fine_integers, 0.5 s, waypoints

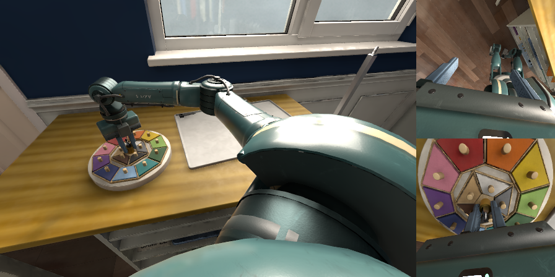R 559 -223 55, 1 0 -100, -17 -99 0, 22. L 276 312 423, 0 0 -100, 0 -100 0, 110. Base. Head -52 40. Camera 82 -67 445, 47 -60 -64, -79 -61 0
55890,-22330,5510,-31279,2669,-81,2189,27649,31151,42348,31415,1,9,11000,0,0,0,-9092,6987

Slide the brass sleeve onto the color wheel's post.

55890,-22327,5512,-31280,2646,37,3688,27613,31160,42327,31416,5,12,11000,-39,-33,1,-8990,6949
